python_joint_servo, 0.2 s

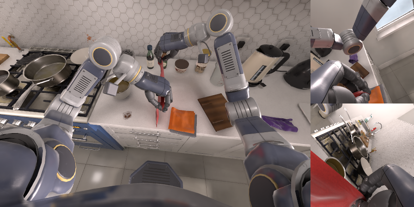R joints 14 64 -35 80 76 -84 -52, 547 20 719, 30 28 -91, -7 96 27, 0, tips 15 45 122, 24 53 125, 7 54 125, -10 43 56, -22 42 51. L joints 34 61 -55 116 95 -88 -9, 318 7 691, -16 -18 -97, -6 98 -17, 0, tips 18 -48 121, 24 -56 126, 6 -50 123, -10 -43 56, -22 -42 51. Torso joints 680. Base. Head 6 57. Camera 104 7 1050, 54 5 -84, 10 -100 0
right.servo_j([0.237, 1.119, -0.617, 1.402, 1.328, -1.468, -0.905])
right.gripper.move(0.000)
right.move_thumb(0.015, 0.045, 0.122)
right.move_index(0.024, 0.053, 0.125)
right.move_middle(0.007, 0.054, 0.125)
right.move_ring(-0.010, 0.043, 0.056)
right.move_little(-0.022, 0.042, 0.051)
left.servo_j([0.592, 1.069, -0.965, 2.026, 1.664, -1.531, -0.161])
left.gripper.move(0.000)
left.move_thumb(0.018, -0.048, 0.121)
left.move_index(0.024, -0.056, 0.126)
left.move_middle(0.006, -0.050, 0.123)
left.move_ring(-0.010, -0.043, 0.056)
left.move_little(-0.022, -0.042, 0.051)
torso.move(0.680)
base.move(0.000, 0.000, 0.000)
head.move(0.098, 0.999)

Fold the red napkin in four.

right.servo_j([0.248, 1.135, -0.603, 1.394, 1.349, -1.492, -0.914])
right.move_thumb(0.018, 0.060, 0.115)
right.move_index(0.022, 0.045, 0.121)
right.move_middle(0.005, 0.046, 0.120)
right.move_little(-0.021, 0.042, 0.051)
left.servo_j([0.556, 1.096, -0.953, 2.018, 1.659, -1.520, -0.121])
left.move_thumb(0.017, -0.059, 0.116)
left.move_index(0.021, -0.045, 0.121)
left.move_middle(0.005, -0.045, 0.121)
left.move_ring(-0.010, -0.044, 0.056)
left.move_little(-0.021, -0.041, 0.052)
